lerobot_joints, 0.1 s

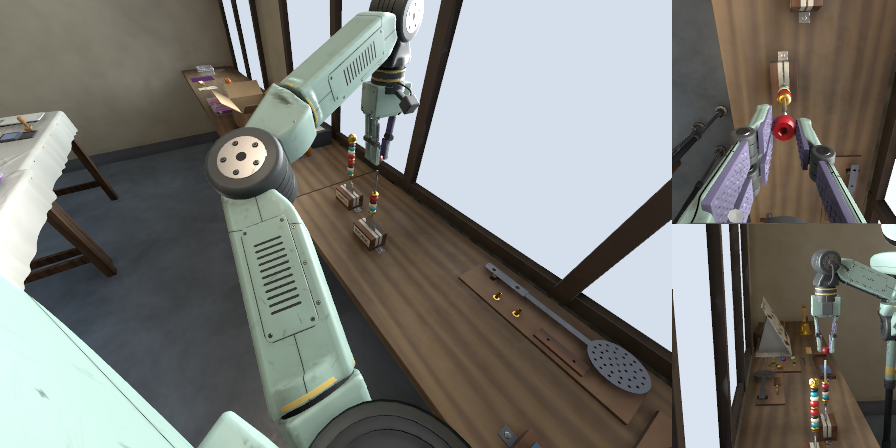R joints -60 112 73 69 75 113 107, 745 218 1068, 0 0 -100, 85 -53 0, 21. Torso joints 602. Base. Camera 228 41 1337, 64 36 -68, 49 -87 0
{"j1.pos": -60.2, "j2.pos": 111.7, "j3.pos": 72.6, "j4.pos": 68.7, "j5.pos": 74.7, "j6.pos": 113.1, "j7.pos": 107.3, "grip.pos": 18, "t1.pos": 602.2, "forward.pos": 0.0, "left.pos": 0.0, "turn_left.pos": 0.0}

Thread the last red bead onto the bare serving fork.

{"j1.pos": -60.5, "j2.pos": 111.1, "j3.pos": 72.6, "j4.pos": 70.0, "j5.pos": 74.6, "j6.pos": 112.6, "j7.pos": 106.5, "grip.pos": 10, "t1.pos": 602.2, "forward.pos": -0.1, "left.pos": 0.0, "turn_left.pos": 0.0}
